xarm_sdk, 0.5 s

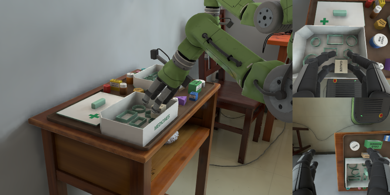R 389 -396 134, 0 0 -100, 0 100 0, 126, tips 18 -74 147, 18 74 147, -18 74 147, -18 -74 147. L 394 59 72, 50 0 -86, -1 -100 0, 26, tips 18 21 147, 18 -21 147, -18 -23 147, -18 23 147. Base. Camera 30 767 405, 45 -81 -37, -87 -49 2
right.set_servo_cartesian([389.1, -396.5, 134.2, -180.0, 0.1, 180.0])
right.set_gripper_position(850)
right.move_thumb(18.4, -73.8, 146.7)
right.move_index(18.4, 73.7, 146.7)
right.move_middle(-18.4, 73.7, 146.7)
right.move_ring(-18.4, -73.7, 146.7)
left.set_servo_cartesian([394.2, 58.8, 72.2, -179.9, -30.2, -0.3])
left.set_gripper_position(177)
left.move_thumb(18.4, 21.3, 147.0)
left.move_index(18.4, -21.0, 146.6)
left.move_middle(-18.4, -22.7, 146.7)
left.move_ring(-18.4, 22.7, 146.7)
base.move(0.0, 0.0, 0.0)

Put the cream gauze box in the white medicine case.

right.set_servo_cartesian([389.3, -396.6, 134.1, -180.0, 0.1, 180.0])
right.move_index(18.4, 73.6, 146.7)
right.move_middle(-18.4, 73.6, 146.7)
left.set_servo_cartesian([394.0, 60.3, 62.2, -180.5, -30.2, 0.4])
left.set_gripper_position(179)
left.move_thumb(18.4, 21.4, 146.5)
left.move_index(18.4, -21.4, 146.5)
left.move_middle(-18.4, -11.7, 143.7)
left.move_ring(-18.4, 11.7, 143.7)
